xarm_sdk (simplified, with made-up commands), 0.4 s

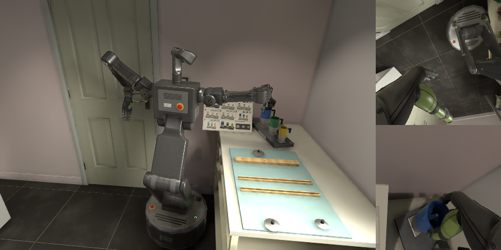R 436 -619 166, 0 1 -100, 85 -53 0, 70, tips 15 7 125, 23 92 126, 6 91 125, -10 42 56, -22 42 51. L 25 379 162, -88 -37 -30, -21 -25 94, 96, tips 15 12 123, 21 -106 124, 4 -106 125, -13 -107 122, -28 -104 102. Base. Camera -1320 -438 785, 88 23 -42, 27 -96 2
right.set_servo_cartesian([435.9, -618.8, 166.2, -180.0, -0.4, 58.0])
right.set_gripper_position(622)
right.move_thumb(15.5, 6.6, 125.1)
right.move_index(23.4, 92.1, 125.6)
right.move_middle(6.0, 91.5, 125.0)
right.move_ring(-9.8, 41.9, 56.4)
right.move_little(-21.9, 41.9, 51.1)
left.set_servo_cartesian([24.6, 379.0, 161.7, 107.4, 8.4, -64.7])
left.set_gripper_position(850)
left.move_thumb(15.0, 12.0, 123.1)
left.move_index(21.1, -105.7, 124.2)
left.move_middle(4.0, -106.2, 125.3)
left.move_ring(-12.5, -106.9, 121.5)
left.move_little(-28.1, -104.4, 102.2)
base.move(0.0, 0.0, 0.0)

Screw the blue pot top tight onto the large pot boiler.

right.set_servo_cartesian([435.3, -618.7, 166.0, -180.1, -0.5, 30.2])
right.set_gripper_position(495)
right.move_thumb(15.5, 18.0, 125.1)
right.move_index(22.4, 84.8, 126.7)
right.move_middle(5.9, 84.2, 125.0)
right.move_ring(-10.7, 42.4, 55.7)
right.move_little(-21.6, 42.0, 51.0)
left.set_servo_cartesian([24.5, 378.9, 161.7, 107.4, 8.4, -64.7])
base.move(-0.2, 0.2, 0.0)
